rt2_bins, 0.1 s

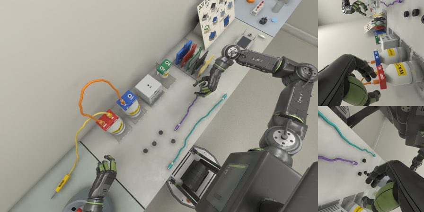R 396 -297 1001, 58 52 -63, -78 59 -23, 27, tips 15 25 124, 24 68 125, 6 68 125, -10 40 66, -22 39 59. L 497 254 1012, 85 -27 -46, 20 96 -19, 27, tips 15 -26 124, 24 -68 126, 6 -68 126, -10 -40 66, -21 -39 59. Base. Camera 316 78 1670, 24 -25 -94, -76 -65 -2

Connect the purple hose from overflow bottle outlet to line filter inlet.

0 128 128 128 128 128 128 183 128 128 128 128 128 128 128 128 128 128 128 128 128 128 128 117 112 127 142 127 108 184 128 128 128 128 128 128 128 128 128 128 128 128 128 128 128 128 128 128
